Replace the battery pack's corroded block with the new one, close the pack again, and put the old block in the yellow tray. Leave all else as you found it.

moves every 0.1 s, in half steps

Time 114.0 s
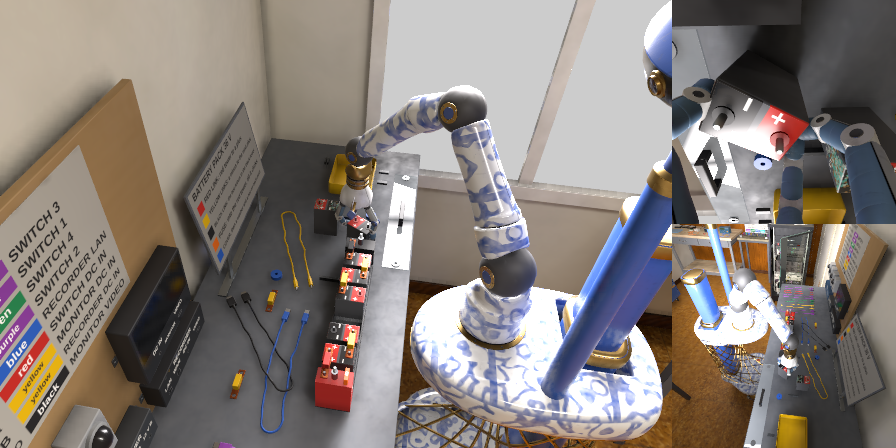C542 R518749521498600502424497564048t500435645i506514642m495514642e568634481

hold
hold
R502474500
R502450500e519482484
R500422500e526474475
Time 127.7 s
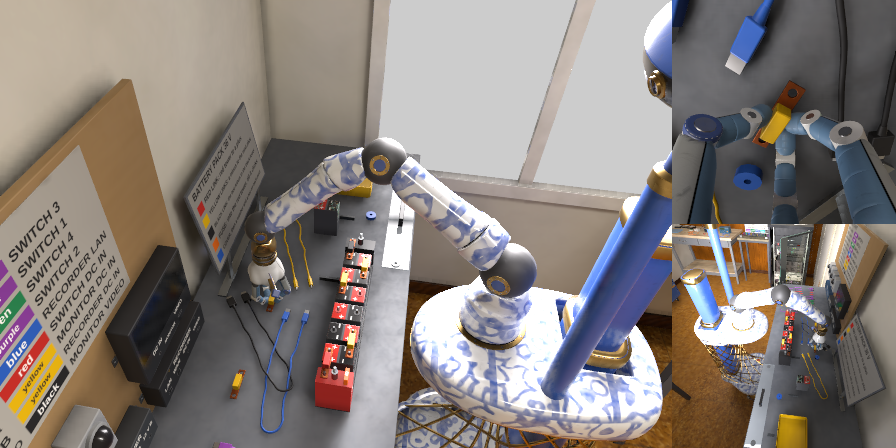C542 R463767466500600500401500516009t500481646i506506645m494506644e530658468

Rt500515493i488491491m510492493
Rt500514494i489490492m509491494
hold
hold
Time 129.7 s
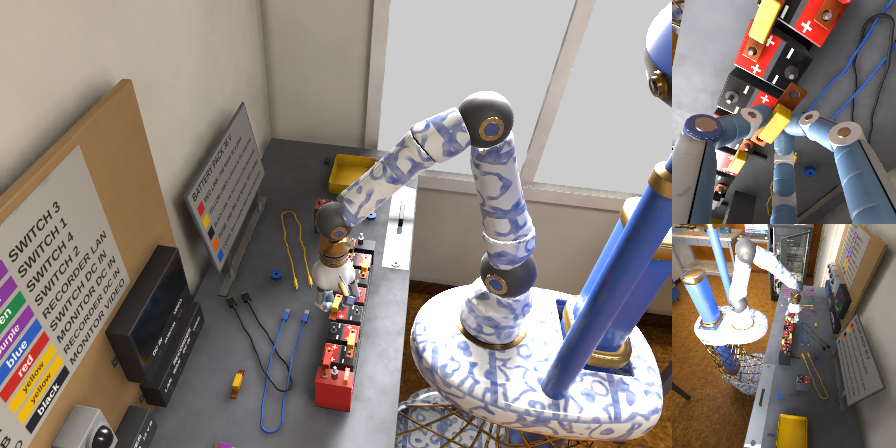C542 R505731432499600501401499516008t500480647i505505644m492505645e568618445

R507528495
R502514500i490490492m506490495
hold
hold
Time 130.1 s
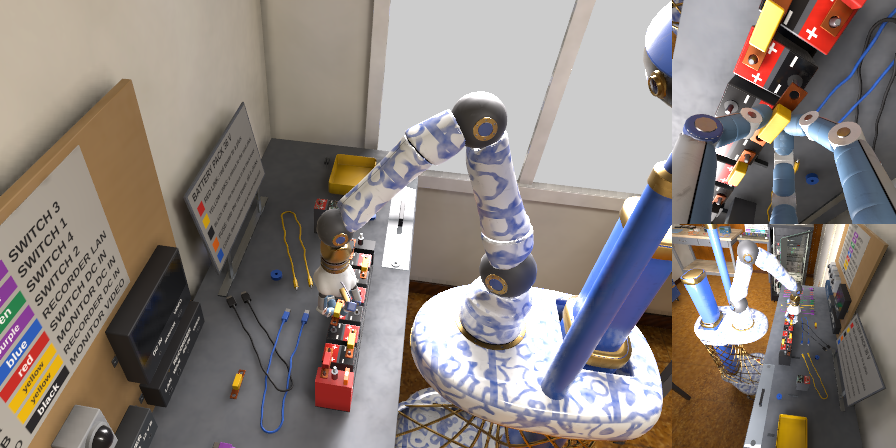C542 R505734432500600500401500516008t500480647i504505644m492504645e566619446

hold
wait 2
R498500500i491489492
hold
hold
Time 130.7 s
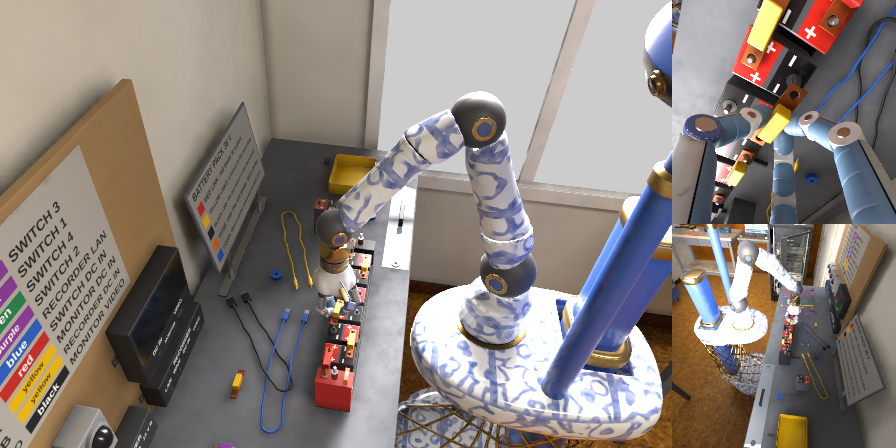C542 R505734432500600500401500516008t500480647i504505644m492504645e566619446

Rt500515493m505490496
R500502500500498498500
R498504498499494496500
R498506498501492496500
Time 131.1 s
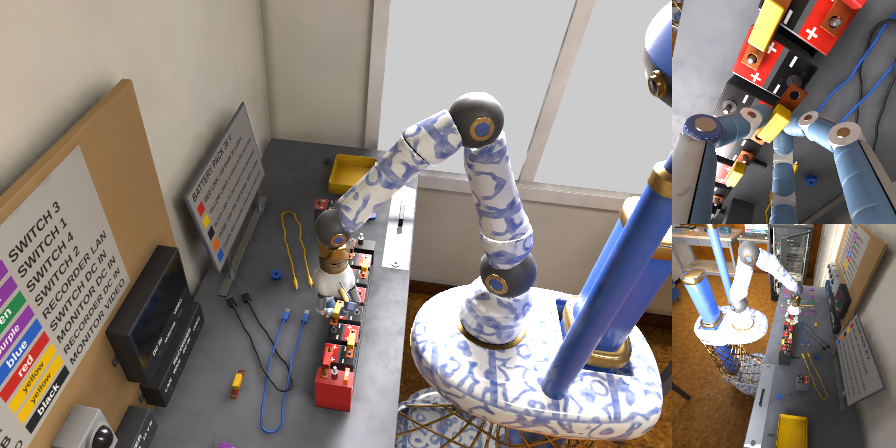C542 R505735432501600500401501514008t500480647i504505644m492504645e565620447

R497508496501492496500
R497508496501492496500
R498506498501492496500
R500506498i491488491m505491495
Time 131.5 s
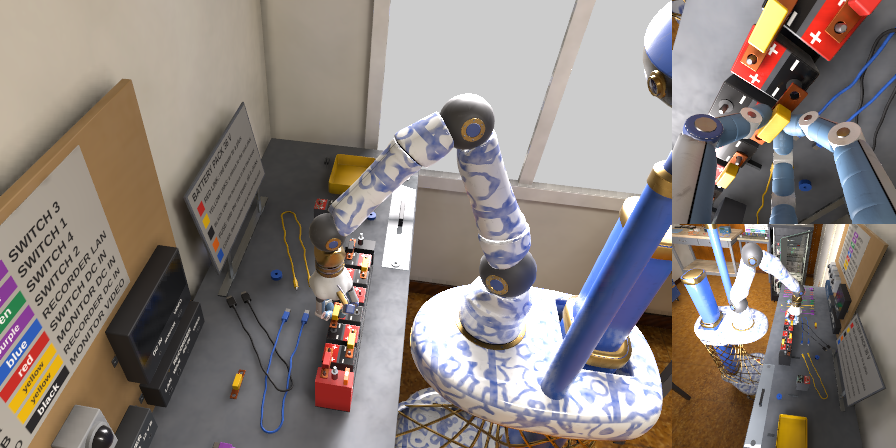C542 R504737431505600501400504508008t500480647i504505644m492504645e561622448

R500508498
R500508500
R500508500
R500508500
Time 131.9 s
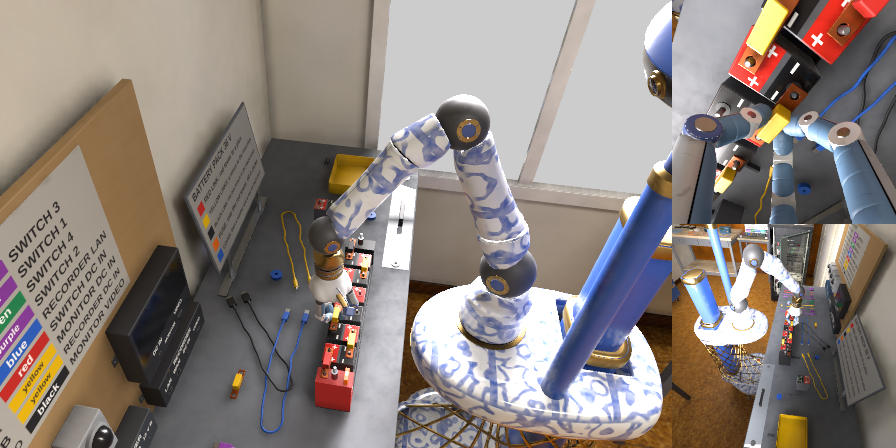C542 R504738431505600501400505508008t500480647i504505644m492504645e560622448

R500508500
R500508500t500516492i492487491m506492496
R500508500
R500506500
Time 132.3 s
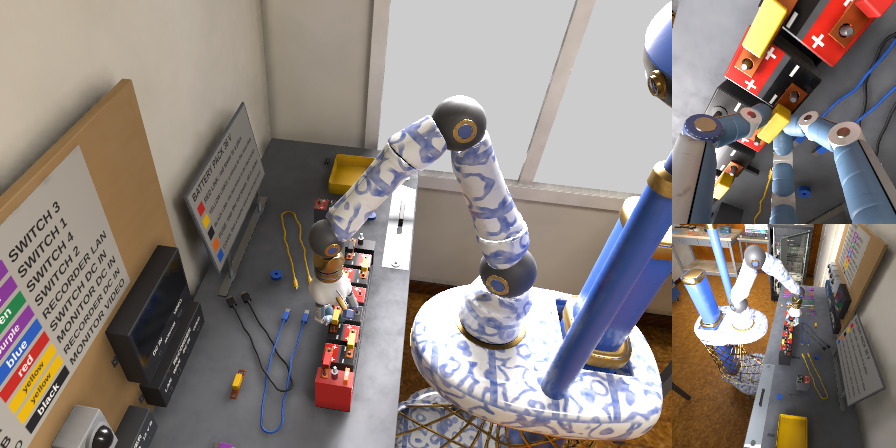C542 R504740431505600501400505508008t500480647i504505644m492504645e559623449

hold
R500500500
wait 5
R500500502500500502500t500508496i496494496m503496498
Rt500499500i499500500m501500500
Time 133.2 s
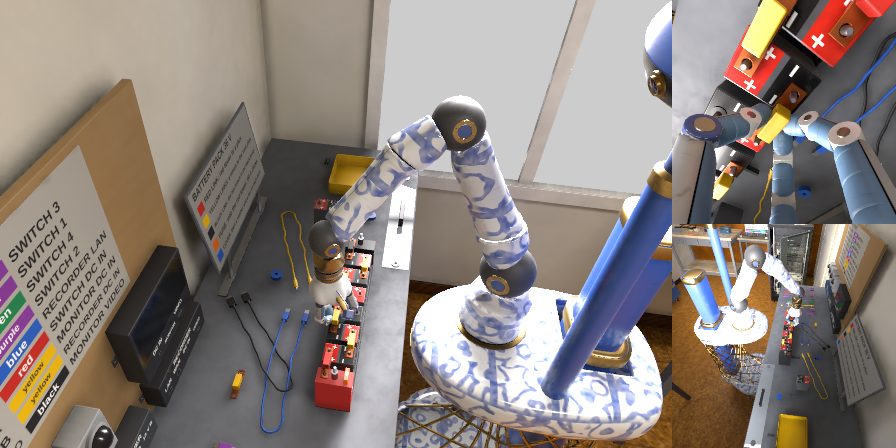C542 R504740431504600501400504508008t500480647i504505644m492504645e559623448

Ri501500500m499500500
R500500500500500498500t500499500i501501500m498501500
R500496500t500499500i502501500m498501500
R500492500t500498500i503501500m497501500
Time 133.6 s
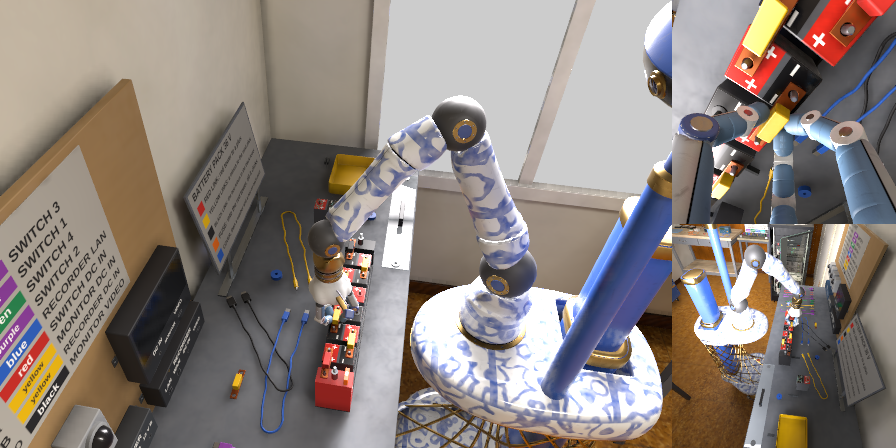C542 R504740431505600501400505508013t500477647i506506644m490505645e559623448

R500476500t500493499i513506501m489506500
R495460497i514506502m490506501
R471454485t500498500m492506501
R439460471500502502500t500502500i506502501m496503501
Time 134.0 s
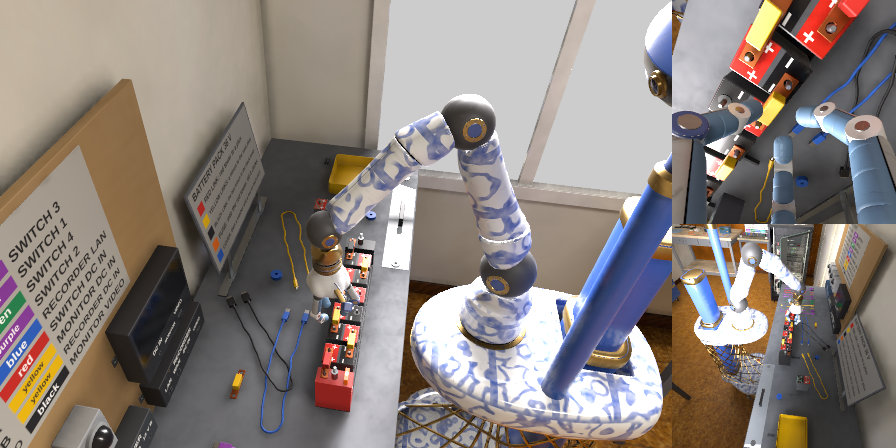C542 R502733430505600501400505508033t500471646i518512646m481511646e561621447

R419486463500504502500t500504500i503501501
R412508458498504502500
R410528458498504502500
R412540458501504504500i501500500
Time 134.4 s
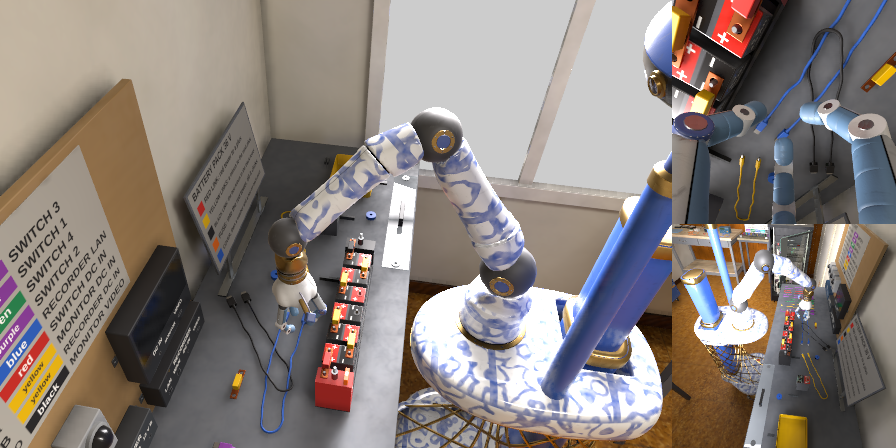C542 R484733421504600501401504511033t500475646i521512647m479512646e547630447

R417550459
R421552460499502504500
R419554463499504506500
R419554463499504506500
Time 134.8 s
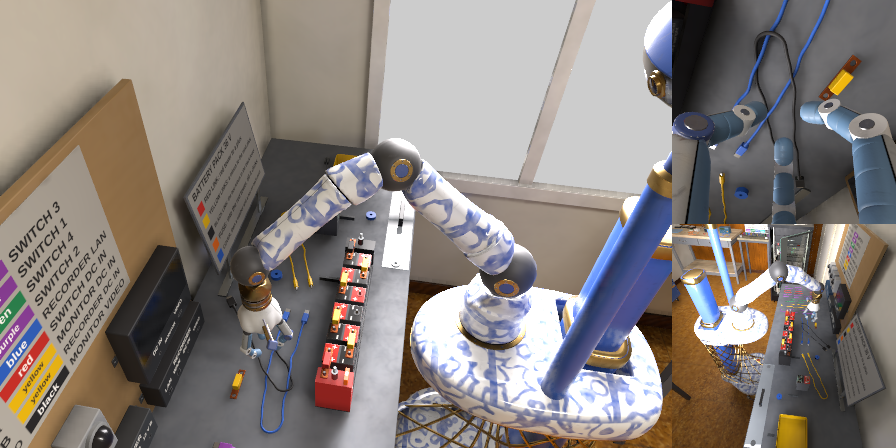C542 R466744412503600500401503513034t500475646i521512647m479512646e530644442

R421554462499504504500e440578473
R428552465499504504500e448578473
R448544475
R473534485
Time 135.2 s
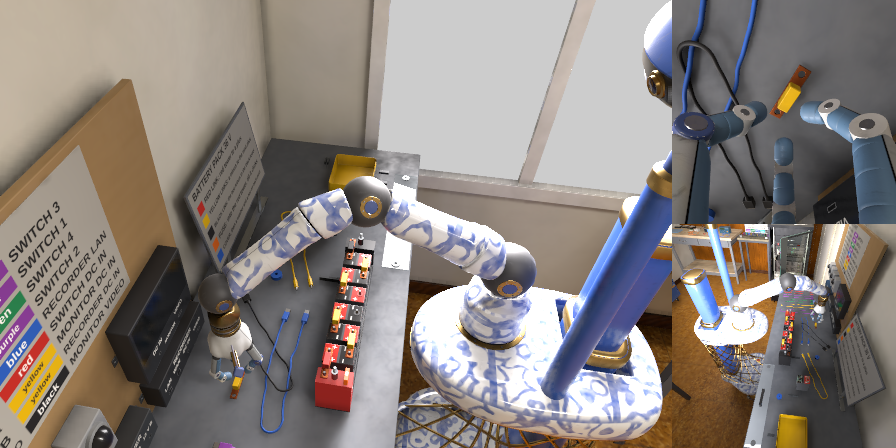C542 R451754405502600500401502516034t500475646i521512647m479512646e519660436

R489518496
R496508501
hold
hold
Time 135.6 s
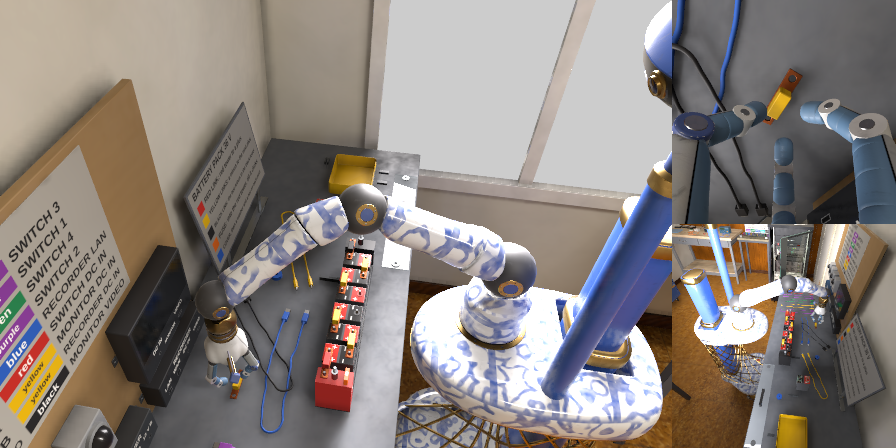C542 R450757405500600500401501516034t500475646i521512647m479512646e518662435

R500518500500502502500
R502538502
R502546500
R500540500
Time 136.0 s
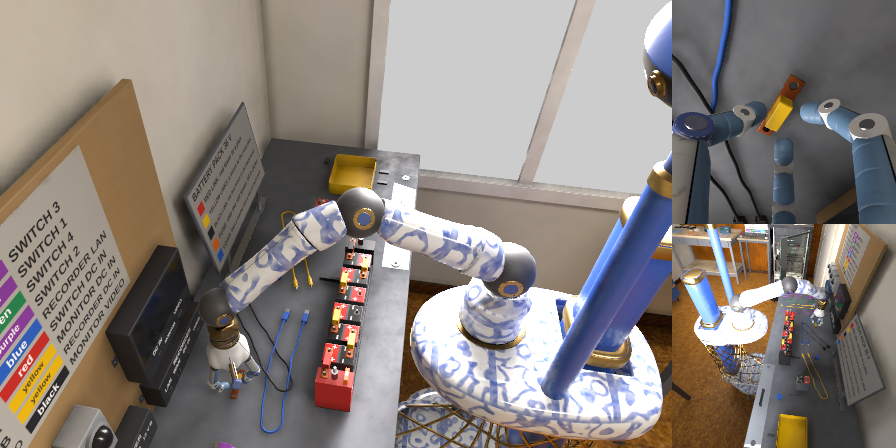C542 R450764405500600500401500517034t500475646i521512647m479512646e517665434

R500524500
hold
hold
hold
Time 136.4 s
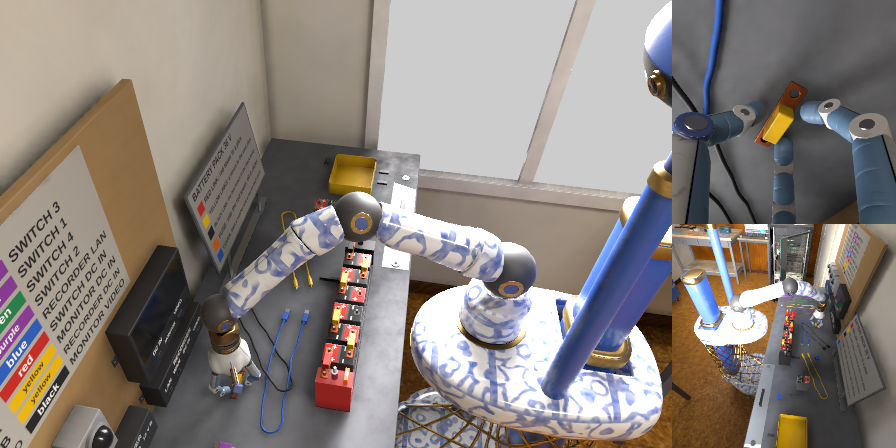C542 R450767405500600500401500517034t500475646i521512647m479512646e516666434

Rt500505500i496497500m504498500
hold
Rt500505500i496498500
Rt500505500i495498500m504498500
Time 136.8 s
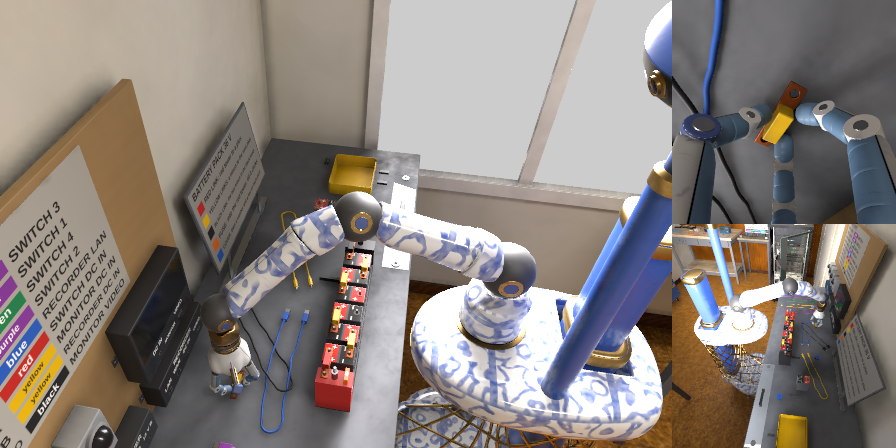C542 R450767405500600500401500517025t500480646i518510647m483510646e516666434

Rt500505500i495498500m504498500
Rt500505500i495497500m504498500
Rt500502499i497498498m502498499
Rt500507497i492494495m507495496
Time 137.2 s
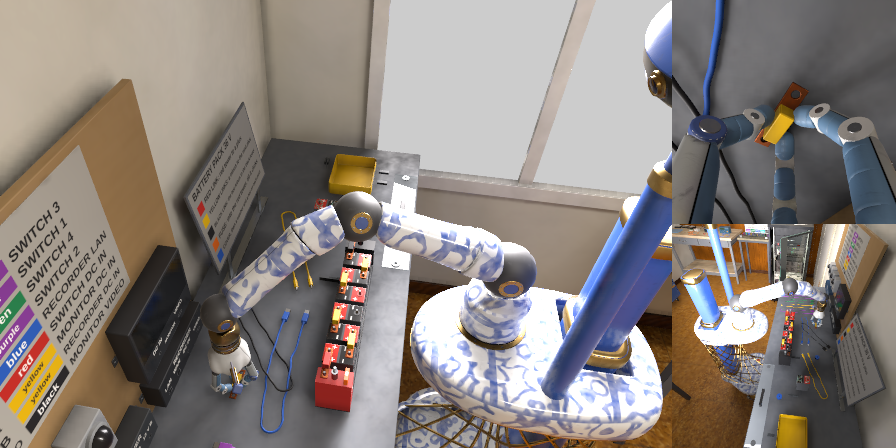C542 R450767405500600500401500517019t500482647i514509647m486509646e516666434

Rt500512494i486491491m513491492
Rt500513493i485490491m514491491
Rt500514493i489491493m511491493
hold
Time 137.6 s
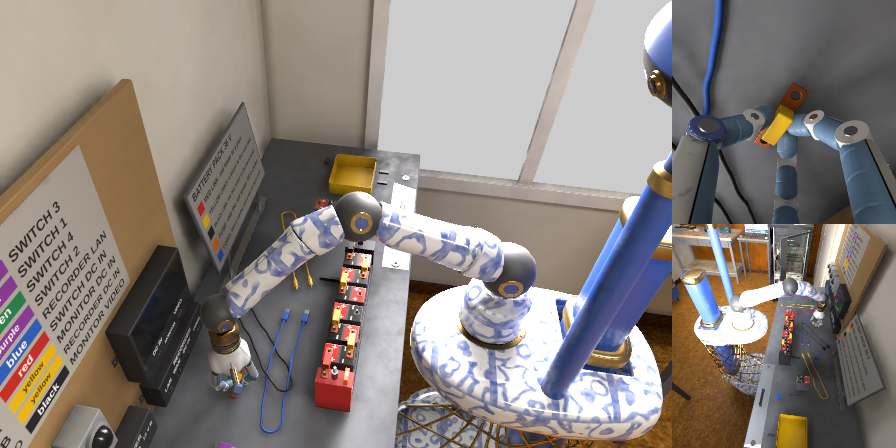C542 R450767405500600500401500517010t500483646i506508643m493508643e516666434

Rm507492495
Ri494491495
hold
R502488502i494490495m506491495
R505470503
